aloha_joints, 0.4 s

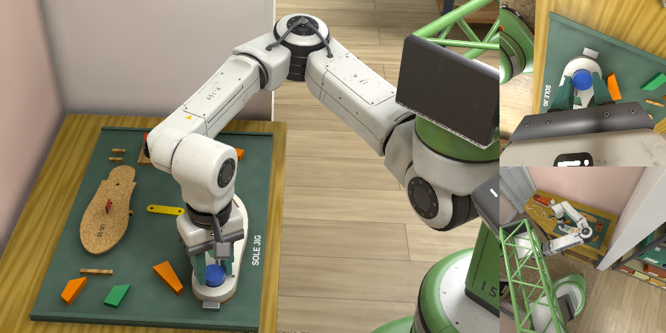R joints 104 99 -91 119 -82 85 -57, 591 -251 55, 1 1 -100, 95 -30 0, 36. Torso joints 305. Base. Camera 1080 375 939, -52 -57 -64, -73 68 -1
[1.808, 1.723, -1.582, 2.080, -1.435, 1.478, -1.002, 0.39, 0.305, 0.000, 0.000, 0.000]

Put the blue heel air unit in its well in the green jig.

[1.806, 1.712, -1.597, 2.082, -1.452, 1.470, -0.999, 0.35, 0.305, 0.000, 0.000, 0.000]
